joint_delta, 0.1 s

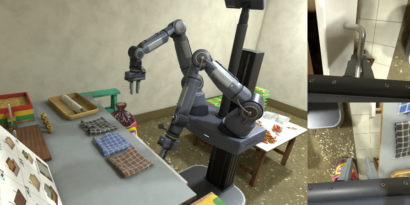R joints 14 11 8 102 -23 66 -88, 411 -319 952, 0 0 -100, 100 1 0, 28. L joints -62 74 -40 113 -56 -8 11, 444 8 702, 42 0 -91, -91 0 -42, 12. Torso joints 444. Base. Camera 1045 675 1390, -57 -72 -39, -80 59 7

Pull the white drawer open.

R500499500501500500500500 L510483522508491516504488 B500500500
